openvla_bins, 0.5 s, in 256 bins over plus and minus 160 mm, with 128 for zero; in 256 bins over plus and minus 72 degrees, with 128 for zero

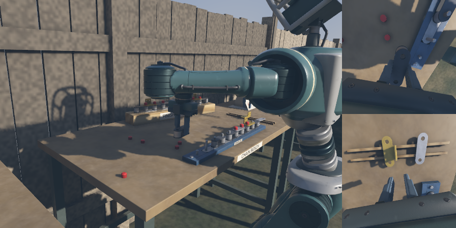R 476 -51 1537, -3 97 24, 84 15 -52, 25. L 43 67 990, -3 97 25, 81 17 -56, 30. Base. Camera 417, 3 -97 -25

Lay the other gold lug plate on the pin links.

155 135 161 129 142 132 58 171 133 141 128 138 130 0 128 128 128
